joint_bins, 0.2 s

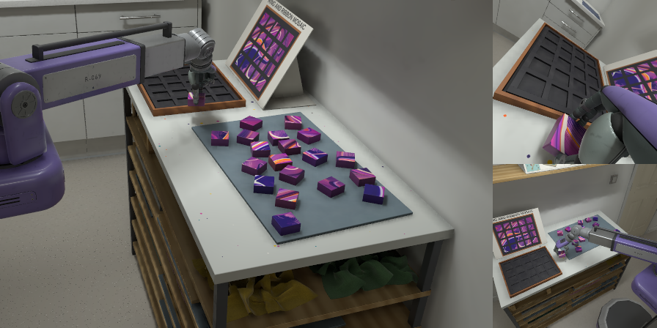R joints -27 85 131 25 -57 -45, 628 386 83, 0 -1 -100, 44 90 -1, 44, tips 15 14 122, 24 73 123, 6 73 123, -8 28 65, -16 31 56. Torso joints 695. Base. Camera -4 -1182 827, 40 77 -50, 90 -43 5

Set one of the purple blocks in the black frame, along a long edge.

113 129 147 130 124 123 82 128 128 128 128 128 128 128 128 128 128 128 128 128 128 128 128 128 128 128
